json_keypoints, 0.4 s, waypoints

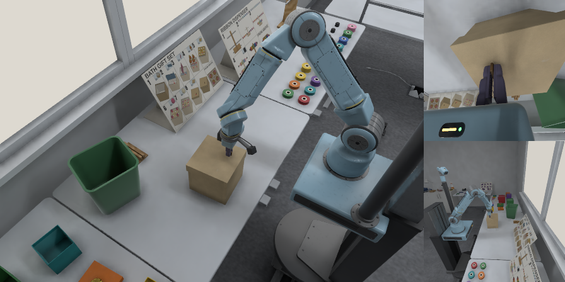R 434 231 176, 0 1 -100, -8 100 0, 4. Base. Camera 101 884 1093, 34 -55 -76, -85 -53 1
{"arm": {"points": [433.6, 230.2, 295.8, 434.8, 218.9, 175.7, 433.0, 242.6, 175.9]}, "base": [0.0, 0.0, 0.000]}

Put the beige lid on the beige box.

{"arm": {"points": [434.5, 230.7, 295.1, 435.3, 213.4, 175.1, 432.6, 248.1, 175.1]}, "base": [0.0, -0.1, 0.000]}
